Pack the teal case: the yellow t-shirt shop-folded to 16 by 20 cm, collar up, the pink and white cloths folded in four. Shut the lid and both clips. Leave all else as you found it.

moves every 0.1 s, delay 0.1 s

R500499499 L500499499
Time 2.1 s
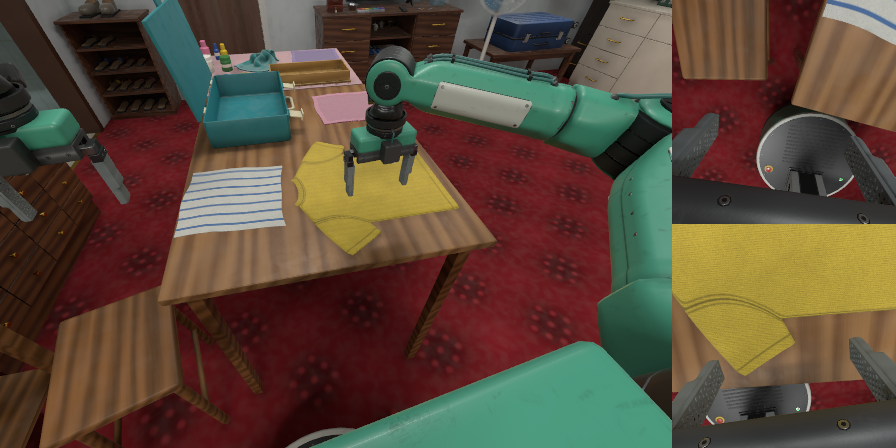C546 R524595368500600499595500530110e610550338 L409569326500600501595500530110e353528253 E482546

B502497499
B507490498
B514481496
B521471493
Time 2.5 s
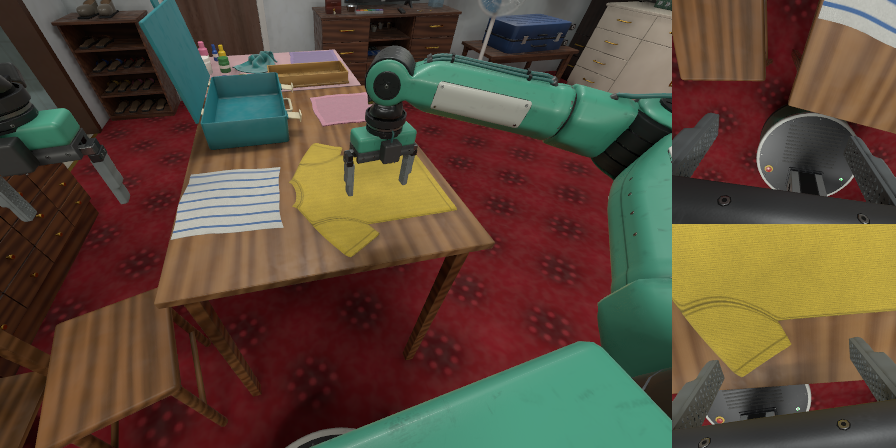C545 R524594369501600500595499530110e611550339 L409569327501600501595499530110e354528254 E482546

B526462491
B530455490
B534450488
B537447487
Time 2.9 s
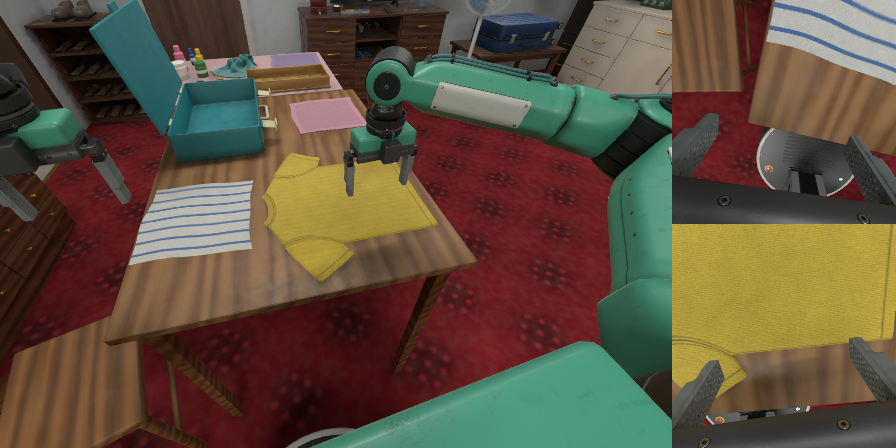C545 R524595368500600499595500530110e610550338 L409569327500600501595499530110e353528253 E482546

B537447487
B537447488
B535449488
B532453489
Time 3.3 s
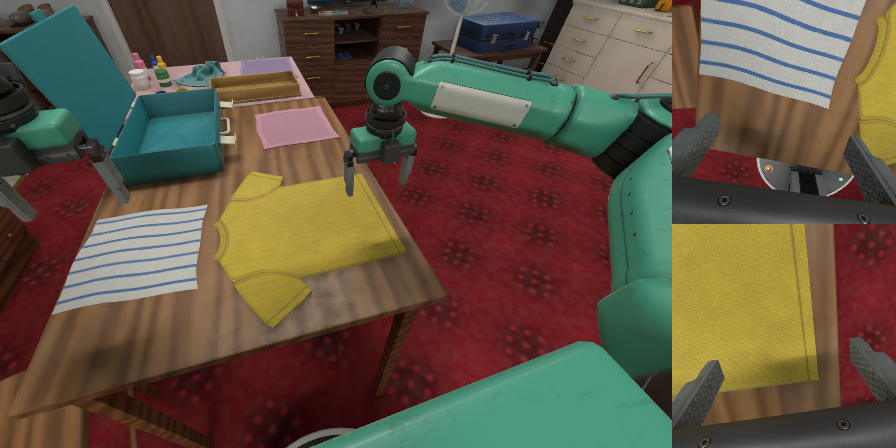C546 R524595368500600499595500530110e610550338 L408569326500600500595500530110e353528252 E482546

B528460490
B522469492
B516477494
B509487497
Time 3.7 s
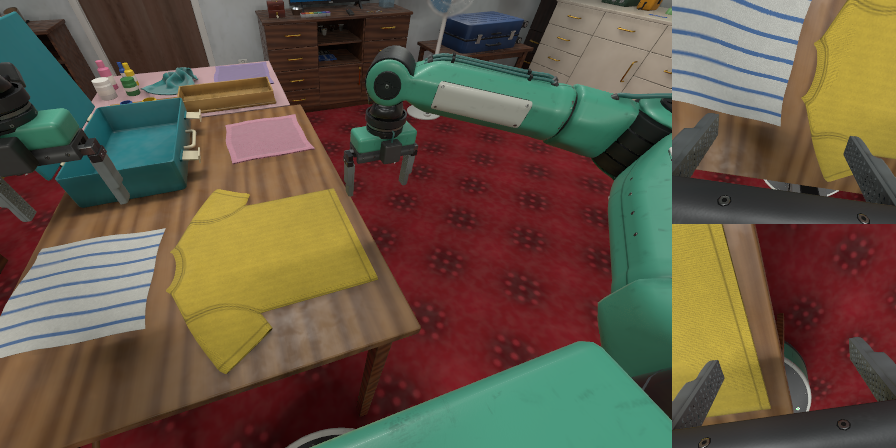C546 R523595368500600499595500530110e609550337 L408569326500600500595500530110e352528251 E482546

hold
hold
hold
hold
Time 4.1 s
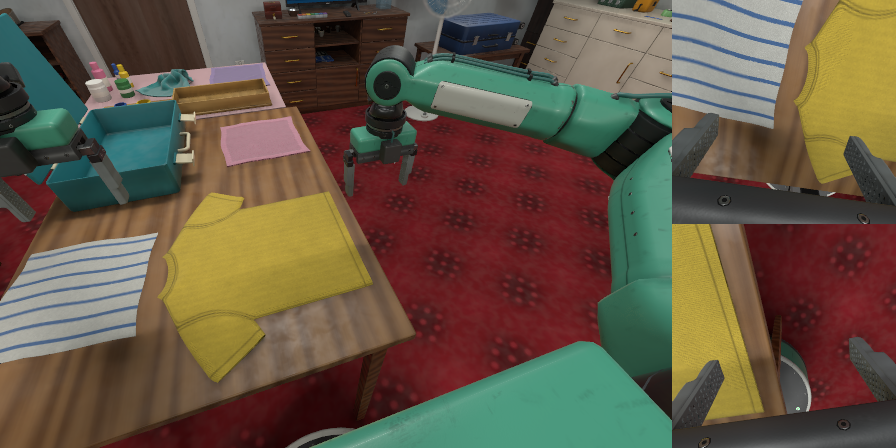C545 R524595368500600499595500530110e610550338 L409569326500600501595500530110e353528253 E482546

hold
R500498499 L501498500
R500492498e498494501 L500492498e500494501
R500484499e499485501 L500484498e500485501
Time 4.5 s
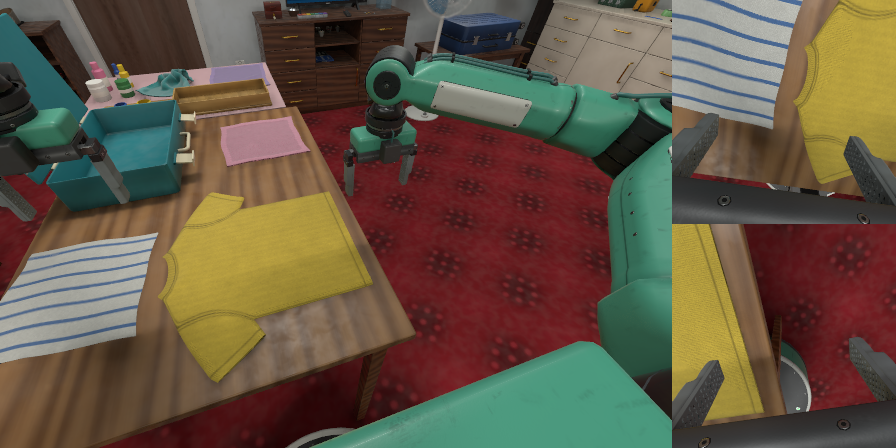C546 R524595368500600499595500530110e610550338 L409569326500600500595500530110e353528253 E482546

R500477499e499479501 L500477498e501479502
R500473499e498477501 L500473499e501478502
R500473499e498478501 L500473499e501478502
R500476499e498479501 L500476499e501478502
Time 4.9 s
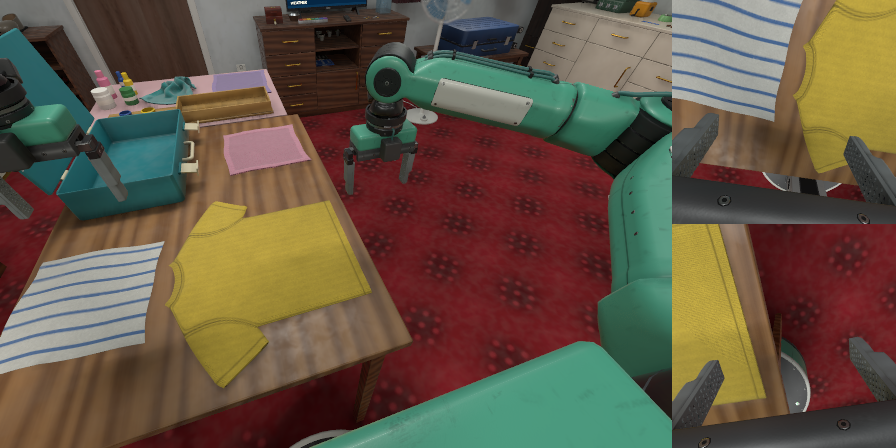C546 R524593368500600499595500530110e610550338 L408567326500600501595500530110e353528253 E482546

R500478499e499479501 L500479499e501479502
R501480499e499480501 L500481499e501480502
R501485499e499483501 L501486499e500483502
Re498490501 L501493499
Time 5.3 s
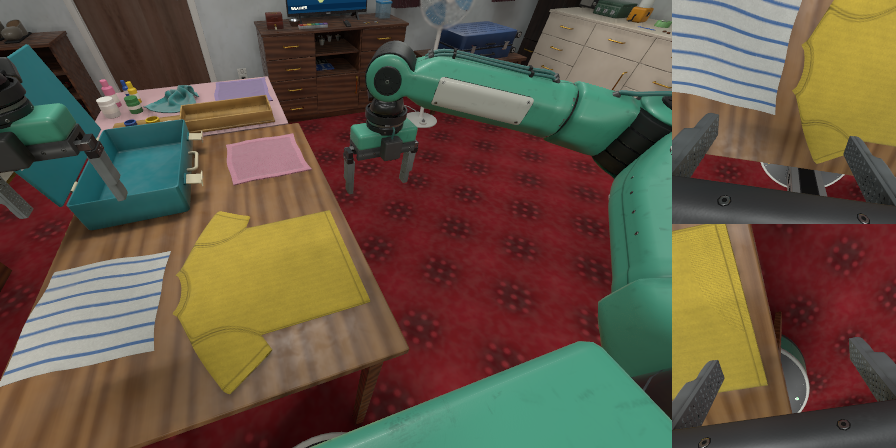C545 R524594368500600499595500530110e610550338 L408569326500600501595500530110e353528253 E482546

hold
hold
hold
R500498499
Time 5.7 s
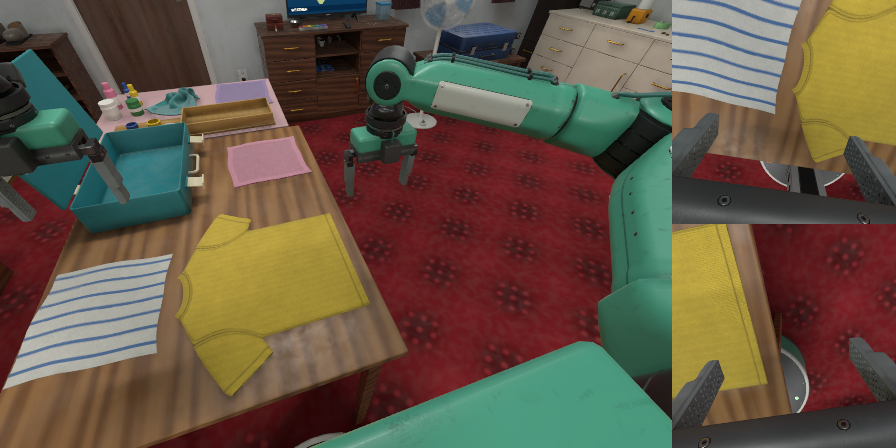C546 R524595368500600499595500530110e610550338 L409569326500600500595500530110e353528253 E482546

R500499497500500500496 L502499497500500500496
R497500491 L510502492
R495501484500500500495 L519504487500500500492
R493501478 L526507483
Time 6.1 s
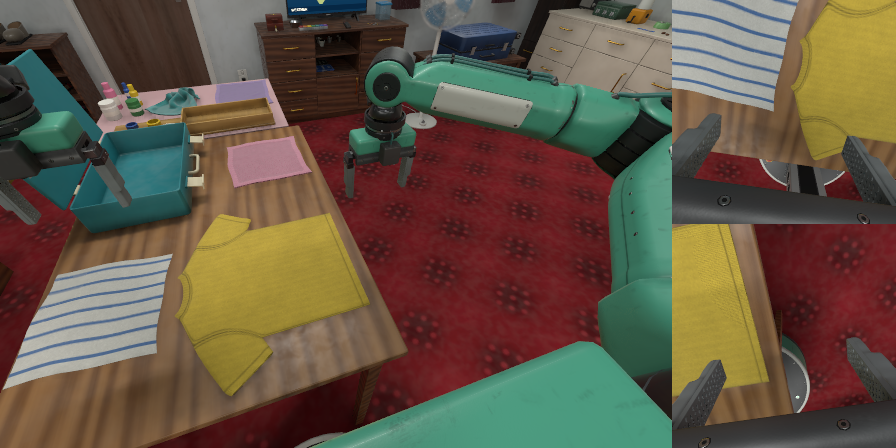C546 R522595363501600499595500530101e610550338 L414571323500600501595500530101e353528253 E482546

R493502474500500500493 L529509480500500500493
R491504472 L532511478
R490506470500500501492 L535514477500500500492e506496510
R490508469 L536517477
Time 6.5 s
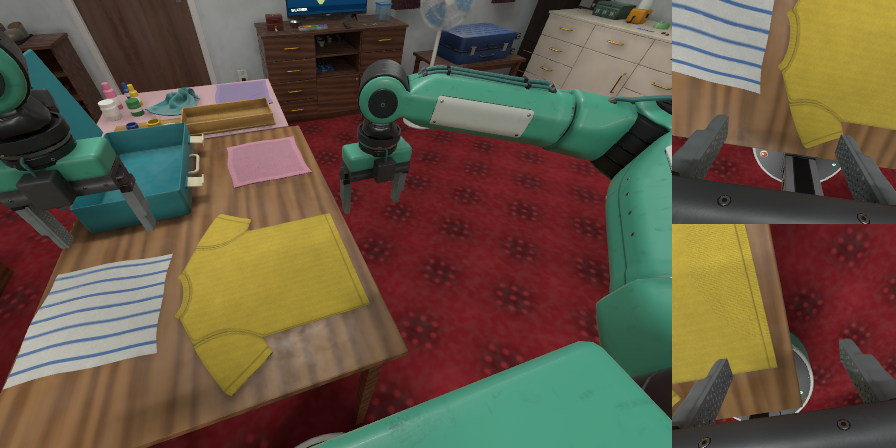C545 R519597353500600499595500530086e609551339 L426576315500600501595500530086e355527256 E482546

R490510469500500500491 L537520476500500500491
R490512469 L537523476
R490513470500500500490 L535525477500500499491
R491515472 L532527478
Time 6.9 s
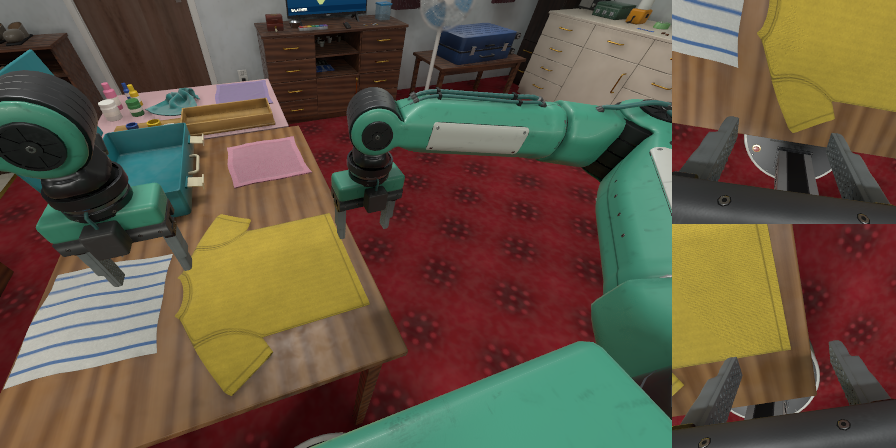C545 R514603339500600500595500530067e606553340 L443587304500600501595500530068e359527264 E482546

R492517475500500501491 L529529480500500500490e513504523
R493519478 L526532483e514506524
R494520481500500500491 L522532485500500500491
R495519485 L517533488
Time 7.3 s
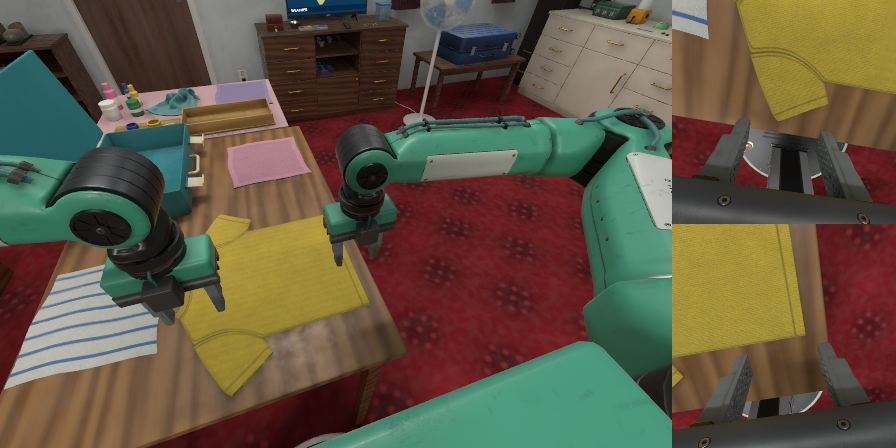C545 R511612330500600500595500530049e602557342 L454601297499600501595500530049e365530274 E482546

R496519490500500500493e496507502 L512532491500501499493
R498519493 L508532494
R499519496 L504531496500500500500
R499519498 L502530498
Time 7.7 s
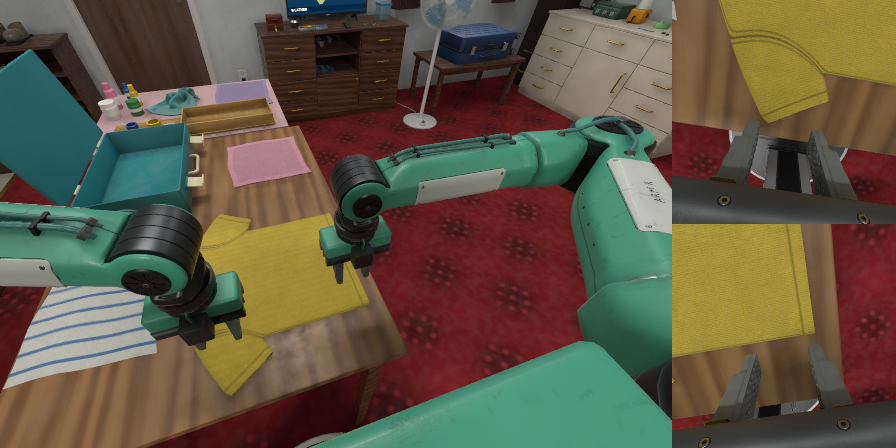C545 R510619328500600500595500530042e601560343 L457614295500600500595500530042e368538281 E482546

R500520499 L500530499e503517507
R500519499 L500529499e502516506
R500518499 L500527498
R500516499 L500523499
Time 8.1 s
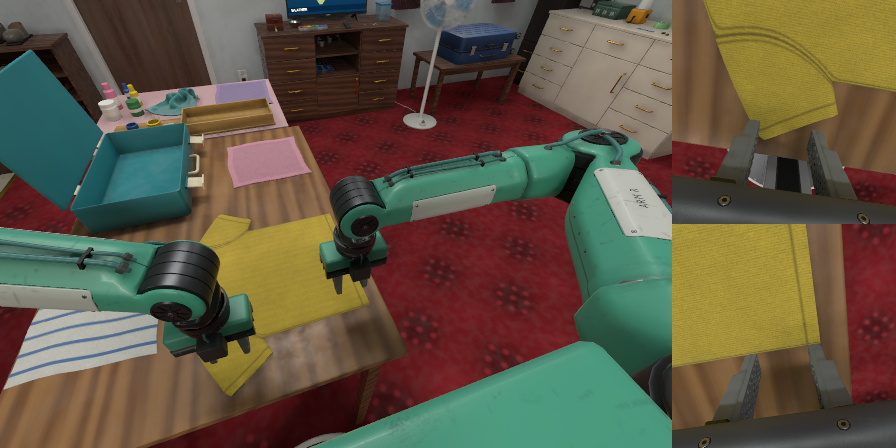C545 R510629328500600500595500530042e600565343 L457627295500600500595500530042e369546283 E482546

R500512499 L500518499
R500506499 L500510499
hold
hold
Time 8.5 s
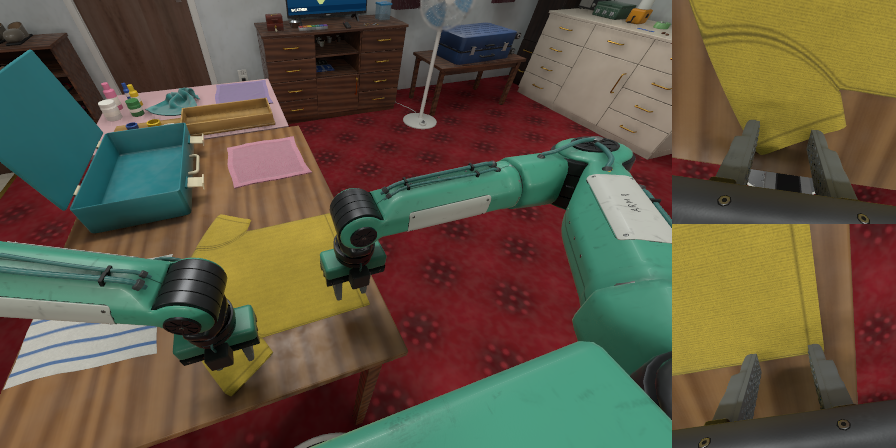C545 R510632328500600500595500530042e600567343 L457632295500600500595500530042e370549284 E482546

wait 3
L500498498
R500498499
hold
hold
R500500499 L500500499
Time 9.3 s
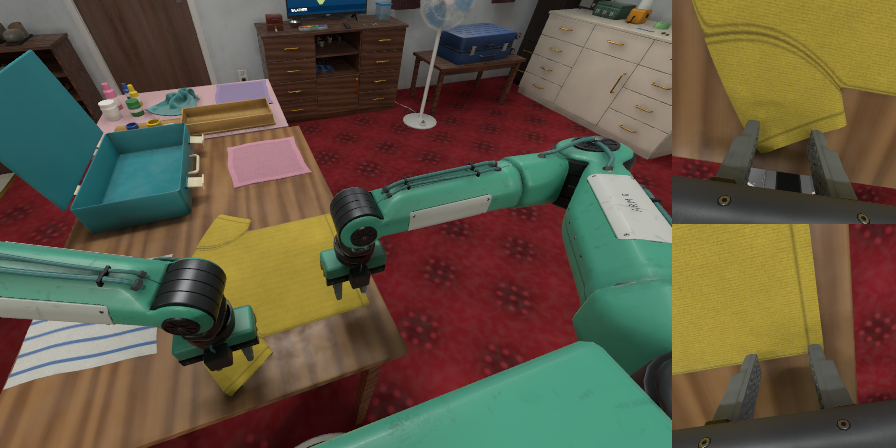C545 R510632328500600500595500530042e600567343 L457632295500600500595500530042e369549284 E482546

R500504499 L499504499
R500509499 L498509499
R501512499501500501500 L497512499
R501514499 L497514499
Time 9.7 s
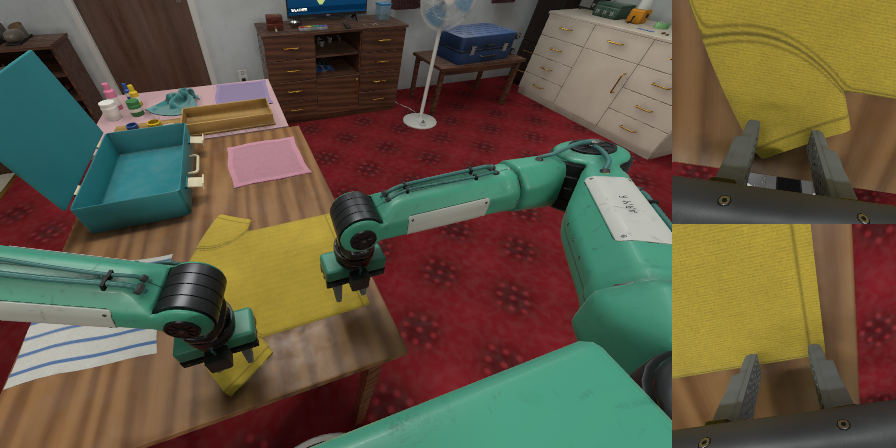C546 R510635328500600500595500530042e600569342 L456635295500600500595500530042e369552284 E482546

R502513499 L498513499500500500500
R501510499 L498510498
R500505499 L499505499
R500501499
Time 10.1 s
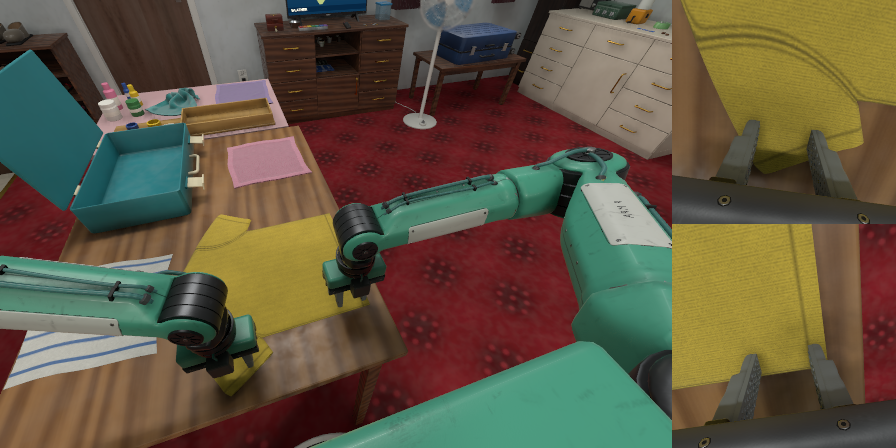C546 R510640328499600500595501530042e601572342 L455640295500600500595500530042e369555284 E482546

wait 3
R500500499 L500500499
R500501499 L500502499
R500502499 L500502499
R500502499 L500502499
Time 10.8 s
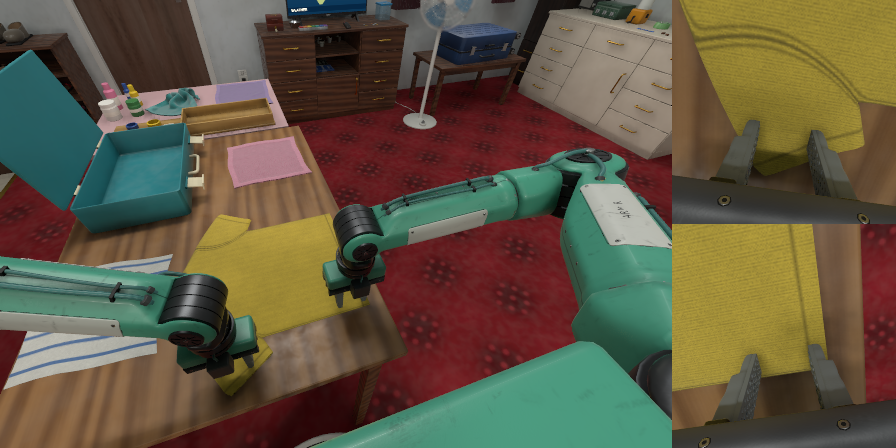C545 R510640328499600500595501530042e601572342 L455640295500600500595500530042e369555284 E482546

R500502499
R500502499
R500502500
R500502499
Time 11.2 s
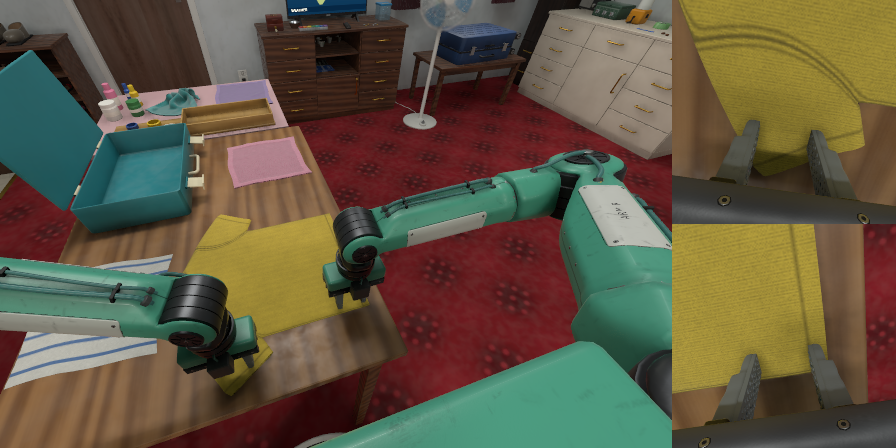C545 R510642328500600501595500530042e601572342 L455640295500600500595500530042e369555284 E482546

R500502499
hold
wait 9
R500502499500500500496 L500502499499500500496
R499502499
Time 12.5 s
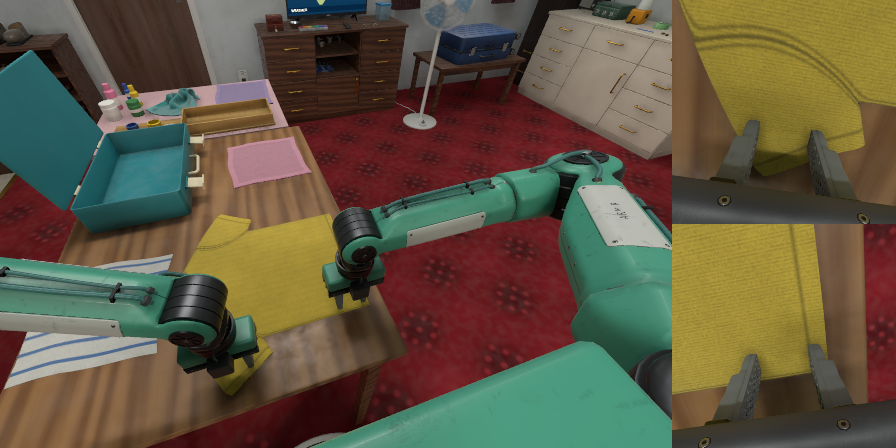C545 R510641328500600501595500530038e600572342 L455640295500600500595500530038e369555284 E482546

R498501499500500500496 L500502499500500500495
R498501499
R498502499499500501495 L499502499500500500496
R498502498
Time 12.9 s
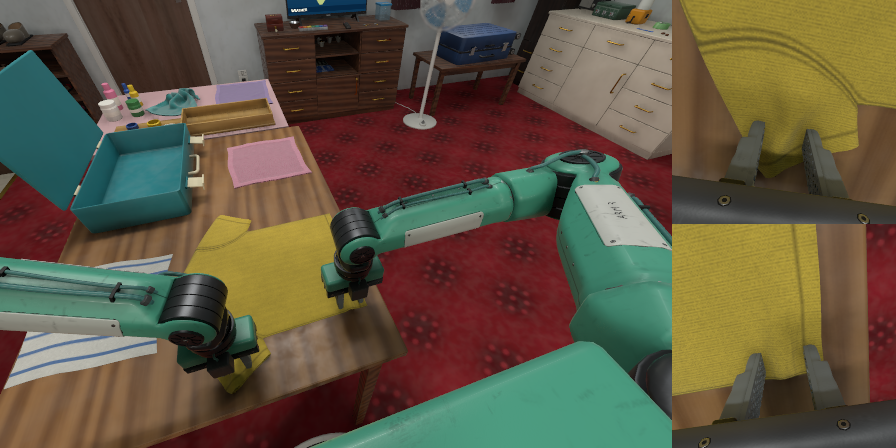C545 R510641328500600500595500530029e600573342 L456640295501600500595499530030e368555284 E482546

R498502498500500500496 L500502499500500501495
R497502498
R497501499500500500495 L499502499500500500496
R497501499
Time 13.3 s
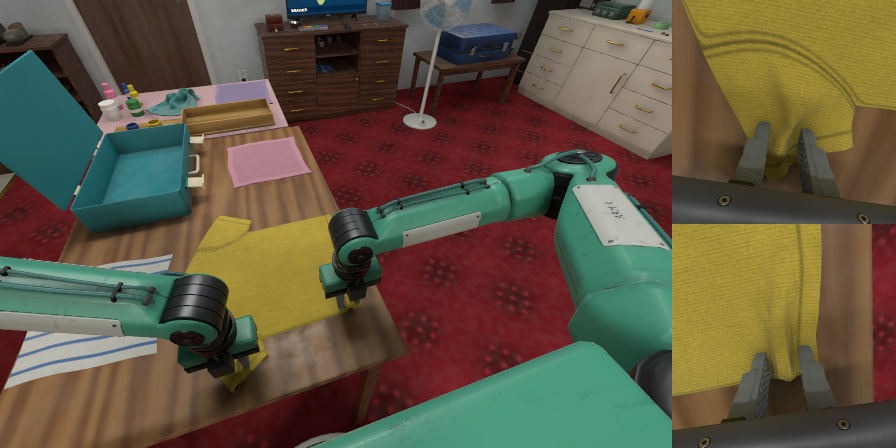C545 R509641327500600501595500530021e598573343 L456640295500600500595500530021e369555284 E482546

R498502498500500501496 L499502499500500500496
R498502498
R498502498500501500495 L500502499499500500495
R497502498
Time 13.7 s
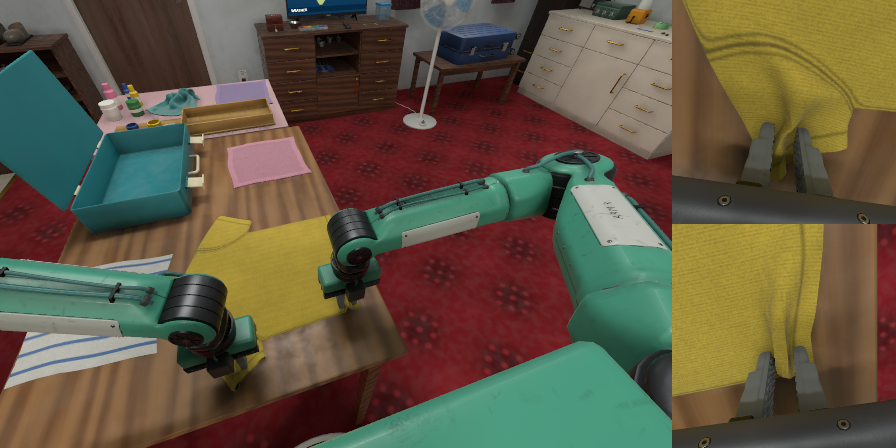C545 R508641327500600501595500530013e598573343 L455640295501600500595500530013e368555284 E482546

R497502499500500500496 L499502499500500501496
R498502499
R498501499499500501497 L500502498500500500497
R498502499
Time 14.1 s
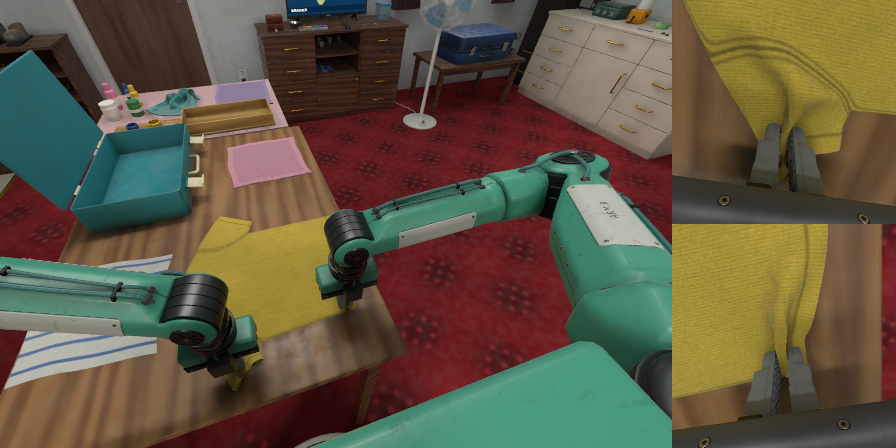C545 R507641327500600500595500530005e597573343 L455640295500600500595500530004e368555284 E482546

R498502499500500500500
R498502498
R497502498
hold
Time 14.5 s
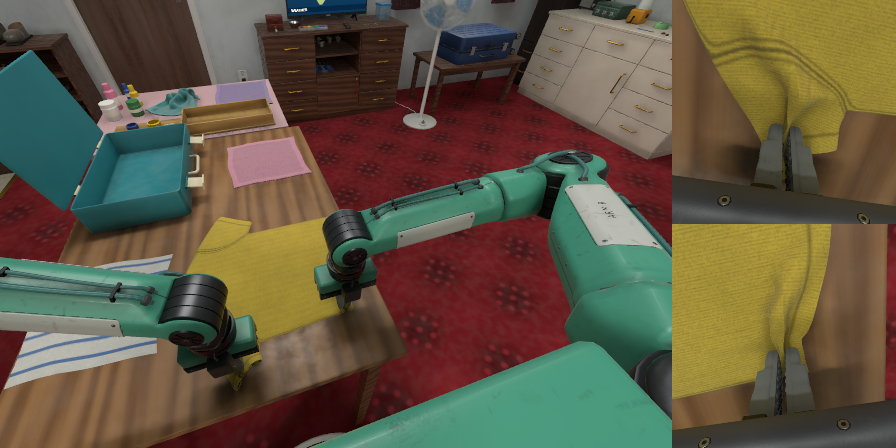C545 R506641326500600501595500530004e596574344 L456640295500600500595500530004e368555284 E482546

hold
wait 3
R499499500 L499497500
R499497500499500500500 L499492501
R499495501498500499500 L499489503498501500500
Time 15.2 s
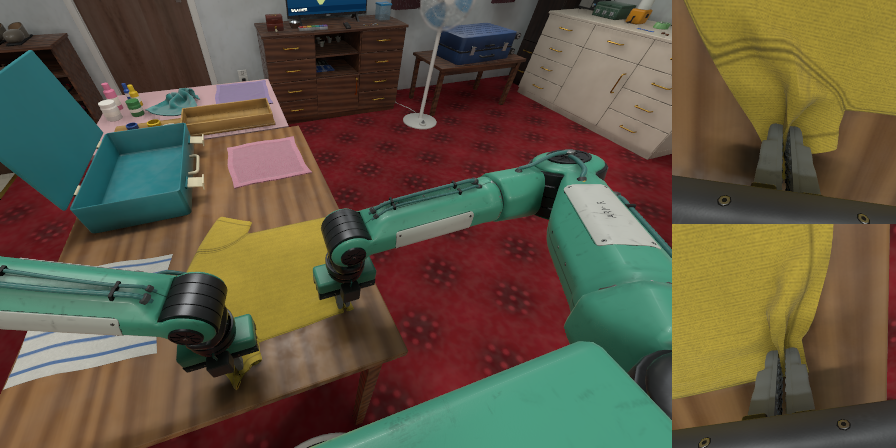C545 R506641326500600500595500530004e596573344 L455639296500600500595500530004e368554283 E482546

R500493501496500499500 L498487504497501500500
R500493502494500499500 L498486506496500499500
R499493502493500498500 L498486507496499499500
R499493503492500497500 L497485509495500499500
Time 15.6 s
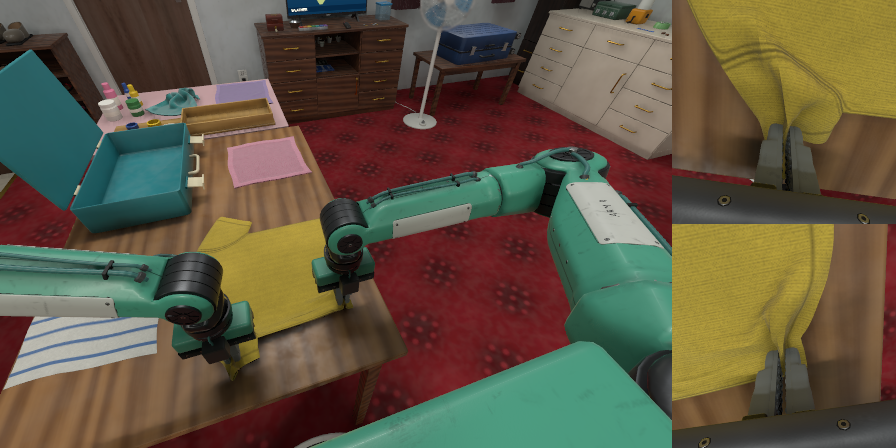C545 R506638328502600492595500530004e595572344 L455633298501600494595500530004e367551282 E482546

R499492503492500497500 L496485510494500498500
R499492504491500497500 L496485512494500498500
R498492504490500497500 L496486513494500498500
R498493505490500497500 L496487514494500498500
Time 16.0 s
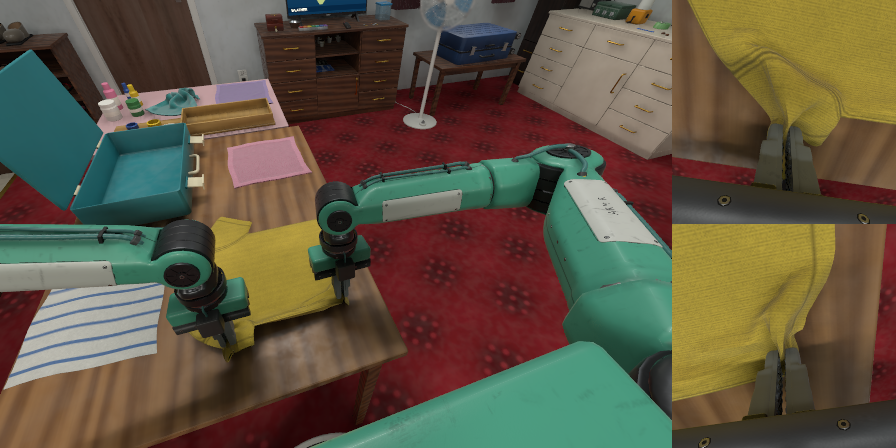C545 R505635330507597476595501530004e593571345 L453626304505599484596500529004e367549281 E482546

R498493506490500497500 L495488516494500498500
R498494507489500496500 L495489518494500498500e503498503
R498495506489500496500 L494491519493500498500e505498505
R498496507489500496500 L493493520493500498500
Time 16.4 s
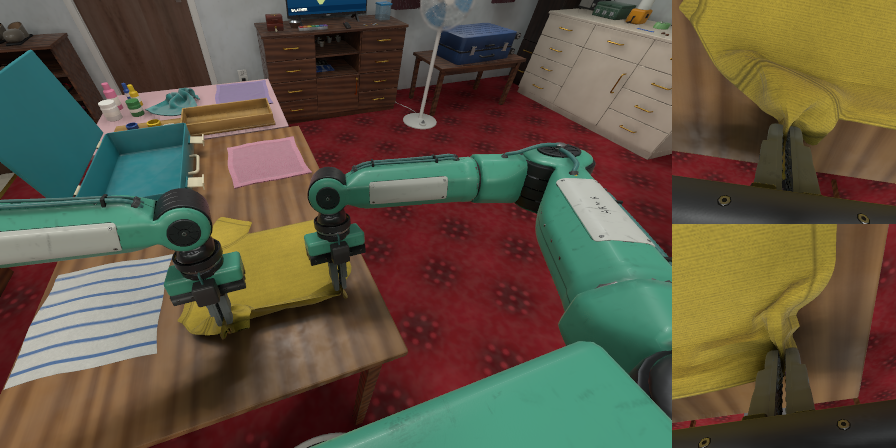C546 R504633333512591461596500530004e589572346 L450622313508596474596500529004e367548282 E482546

R498496507489500496500 L494495520493500498500
R497496508489500497500 L494497520493500498500
R497498508489500497500 L494499521493500498500
R498499507489500496500 L494502520494500498500
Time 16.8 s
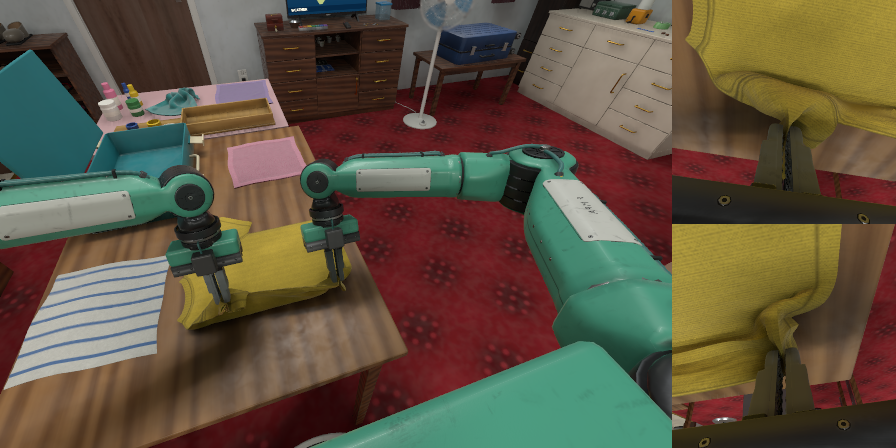C546 R503632337516582446596500529004e584574347 L448621322511593464596500529004e370550285 E482546

R498500507490500496500 L493504519494500498500
R498501507490500497500 L494505518494500498500
R498502506490500497500 L495507516493500498500
R498503505490499497500e481504503 L495509515494500498500e512509512
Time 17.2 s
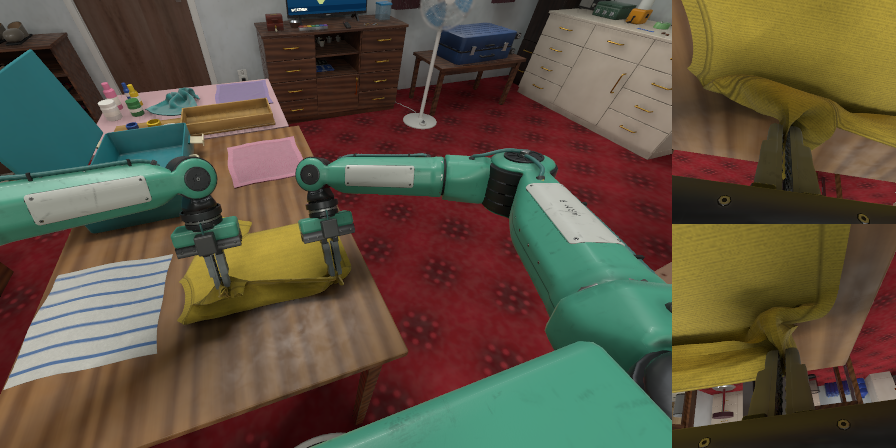C546 R502632340520573435596500529004e578577348 L445623329513589456596500529004e374554289 E482546

R498503505490499497500e482499503 L496510514494500499500
R498502504491500497500e483498503 L496510512495499499500
R499503503492500497500e485499502 L497511510495500499500
R499504503493500497500 L497511508496500499500
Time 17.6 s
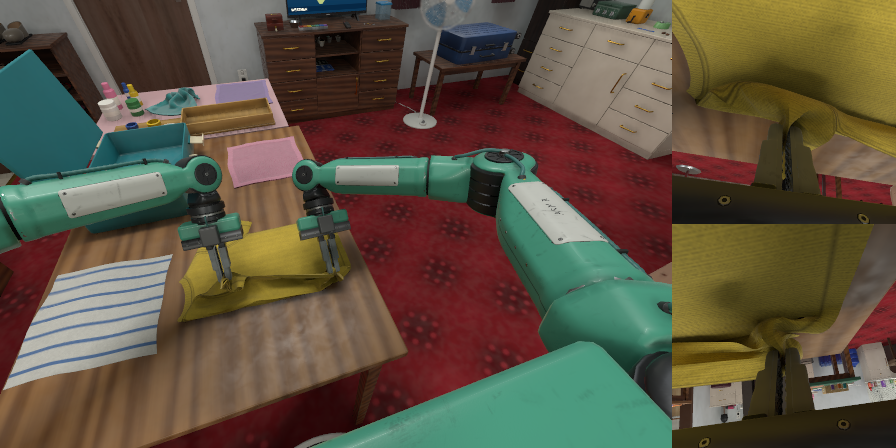C546 R501634342523563425596500530004e572576349 L444628335516584448596501530004e379558292 E482546

R499504503495500498500e487501501 L498511507497500499500
R500505502e489497502 L498511506
R500504501e492495502 L498511504
R500504500500500500500e493499501 L498511503
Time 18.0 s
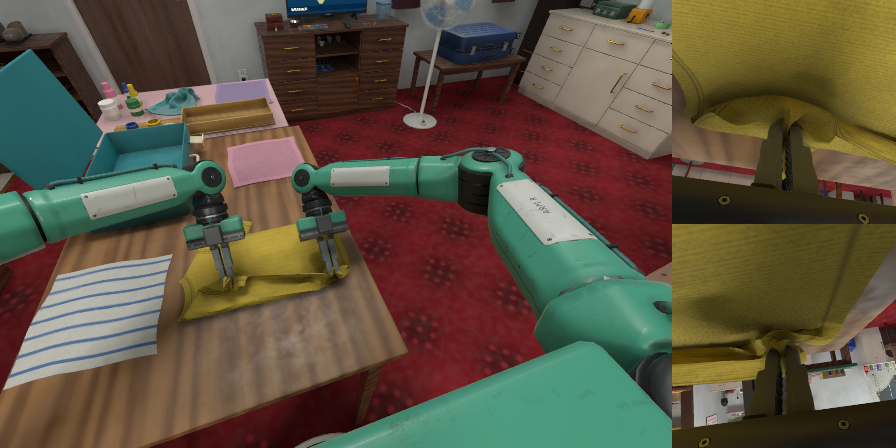C546 R501636343524559422596500529004e568575349 L443633338516582446596500530004e382562294 E482546

R500503500 L499510502
R500502500 L499505501
hold
L500500499
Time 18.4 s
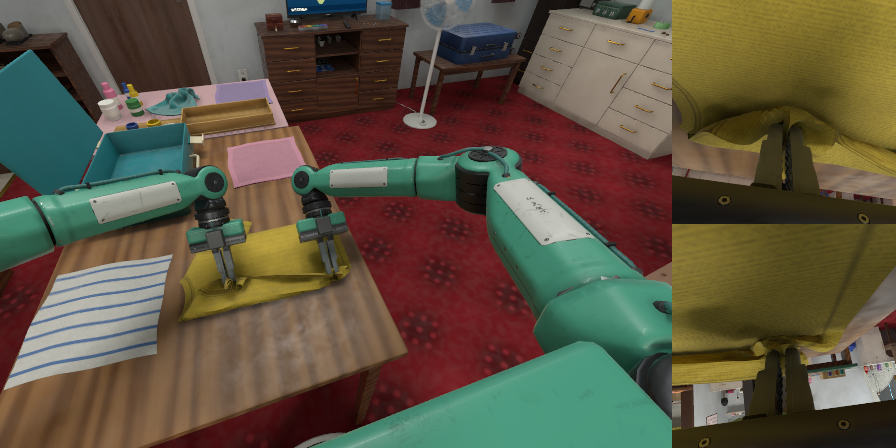C546 R501637344524558422596500529004e568576350 L442636339516582446596500530004e383564295 E482546

hold
L500499499
R501498498 L501496498
R501497498 L502492496499500500500
R501496497499500500500 L502490494
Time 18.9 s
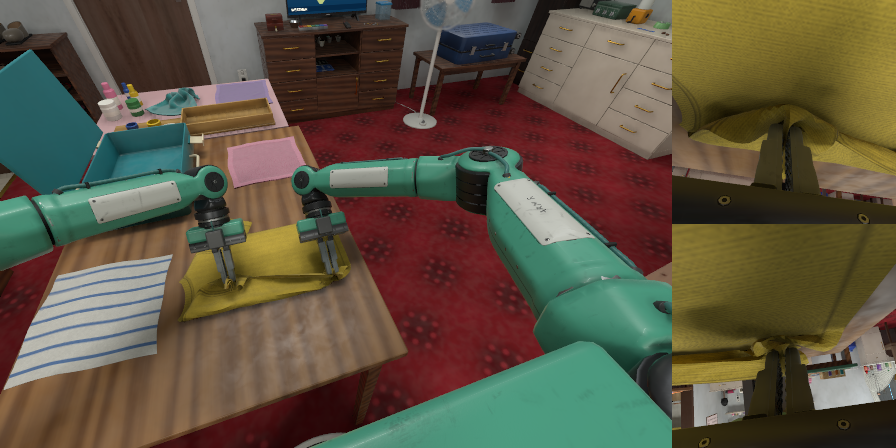C546 R501637343524558422596500529004e568575350 L443635338516582445596500530004e382563295 E482546

R501495496 L503488492
R502495496499499499500 L503487491499500500500
R502495496 L504486491499500499500
R501495495499500500500 L504486490499500499500
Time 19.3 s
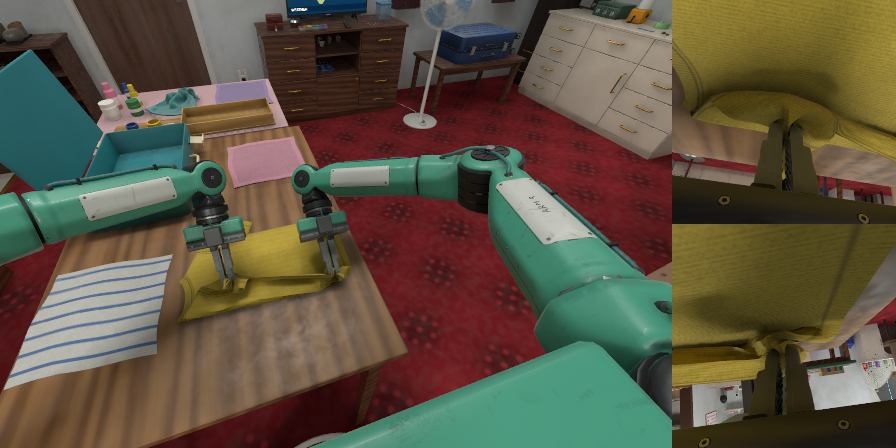C546 R501635342525557422595500530004e568575350 L444630335517581444596500530004e380561293 E482546

R501494495499500500500 L505486488
R502494494499500499500 L506486486498500500500
R502494494498500499500 L506486486
R503495493 L507486484498500499500e496494497
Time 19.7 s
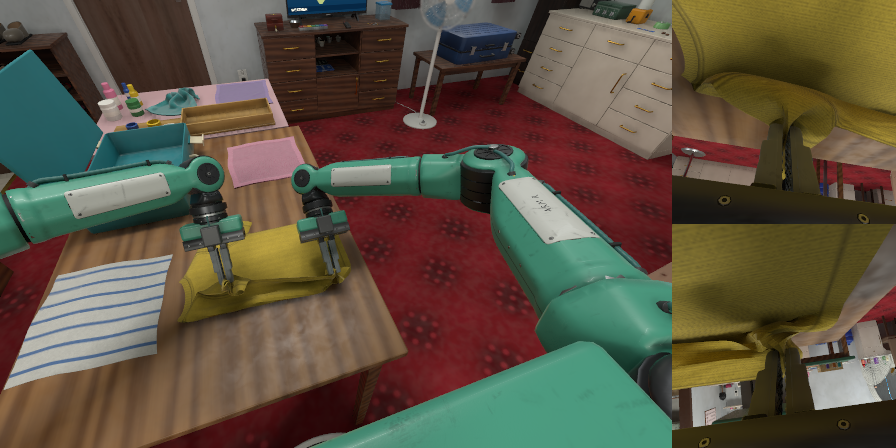C546 R502633340525555420595500530004e570575350 L446624330517580443596501530004e378559292 E482546

R503495493498500500500 L508486482498500499500e495493497
R503495492498500499500 L508487478498500499500e494495496
R503495490498500499500e498500501 L509487474498500499500e493496494
R503495489498500499500 L509488474498500499500e492497493
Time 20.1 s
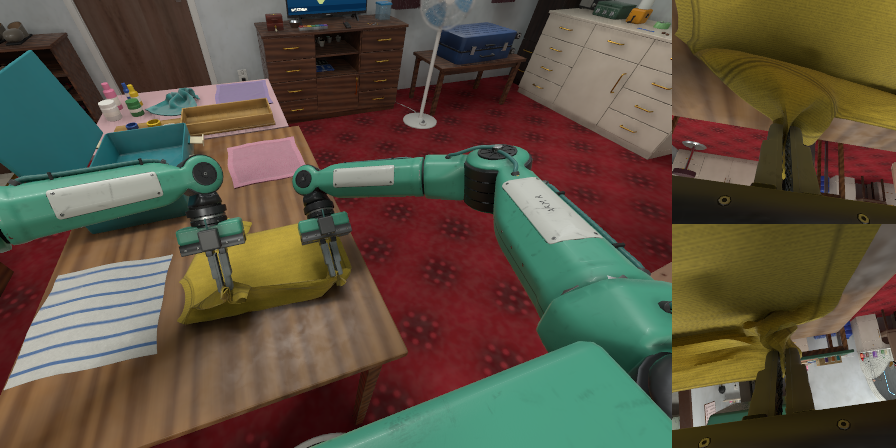C546 R503631337526552419595500530004e571574349 L450619321518578441596500530004e375556289 E482546

R503496491498500499500e501499500 L507490477498500500500e495499495
R502497494498500499500e499504500 L505494485497500499500e497500499
R501499497497500499500e499506499 L502499493496500499500
R500500501497500500500 L499505503496500499500
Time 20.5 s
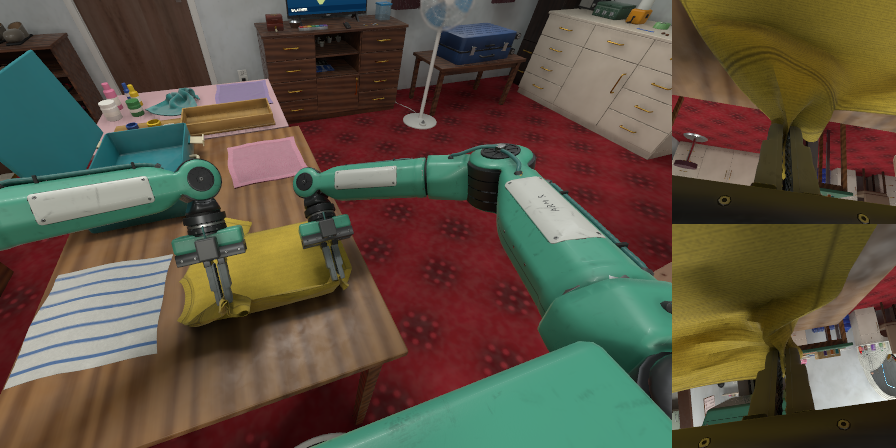C546 R504630335526549417595499530004e572575349 L452616314519576438596500529004e373555288 E482546

R499502504497500499500 L496510510496500499500
R498503506497500499500 L494514514496500499500
R497503506497500499500 L493516517496500498500
R498502506497500499500 L493516517497500499500
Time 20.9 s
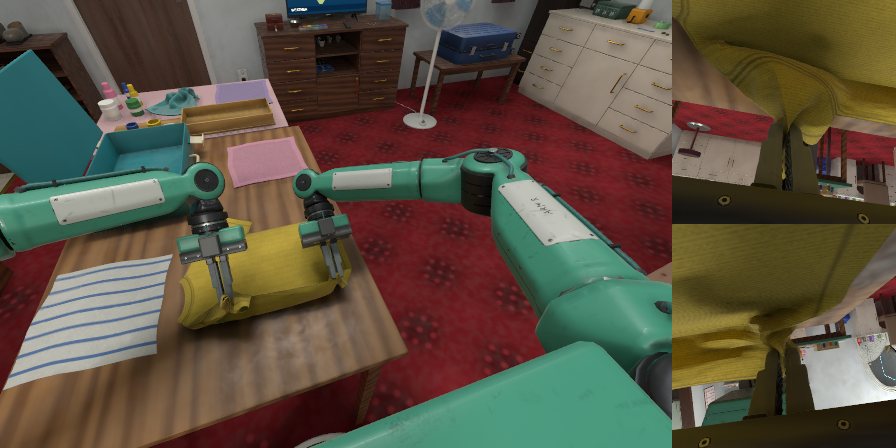C546 R503631337527545415595500530004e569577349 L450622320521571433596500530004e377560291 E482546

R498502505497500499500 L494514516497500499500
R498502504 L494512513
R499502504498500499500 L495510512498500499500
R499501504e489501501 L495509511
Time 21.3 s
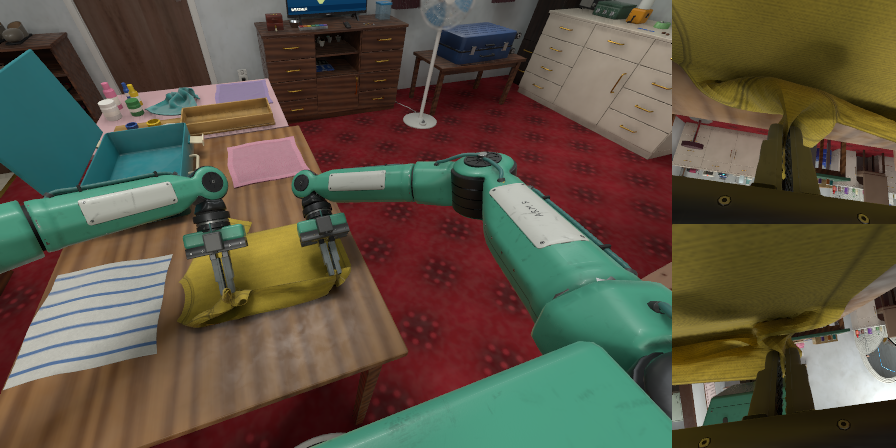C546 R502632340527541413595500530004e566578349 L447628327522568430596500530004e381565293 E482546

R499501503498500500500e490499501 L496508510499500500500
R499501503e489496502 L495507509499500500500
R499501502499500499500e490496501 L496506508499500500500
R499500502499500499500e490497501 L497505507499500500500
